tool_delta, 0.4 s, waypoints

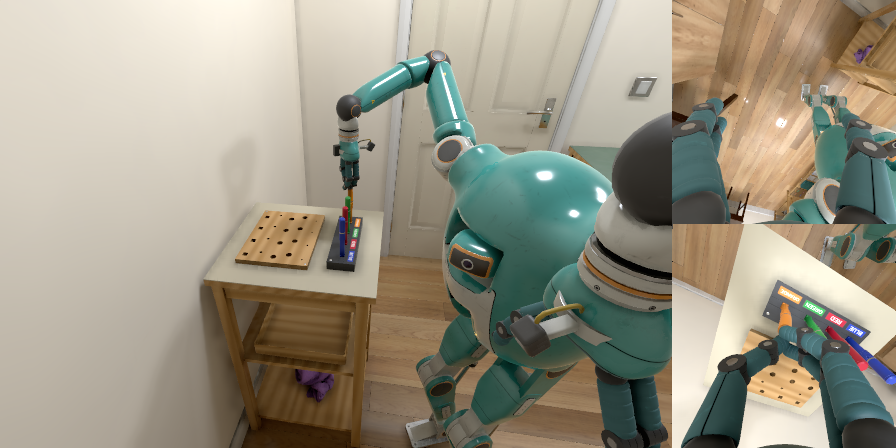R 32 503 980, -1 100 0, 35 0 -94, 0, tips 0 -3 144, 12 3 145, -12 5 146. L 204 322 185, 0 100 0, -26 0 97, 126, tips 0 75 145, 12 -74 147, -12 -74 147. Base. Camera 1525, 0 55 83, 100 1 0

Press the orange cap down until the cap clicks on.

R501500520500501500501t500517490i500486494m500485493 L501501500500500500500 B500500500
